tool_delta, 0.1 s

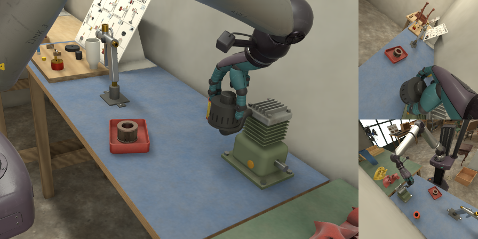R 130 338 703, 1 100 0, -44 1 90, 76, tips 15 2 124, 24 92 126, 6 92 126, -10 41 66, -21 39 60. Camera 507, 4 48 88, 100 -8 0

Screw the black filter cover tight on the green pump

R501498501499501435499t500500500i500500500m500500500r500500499l500500500
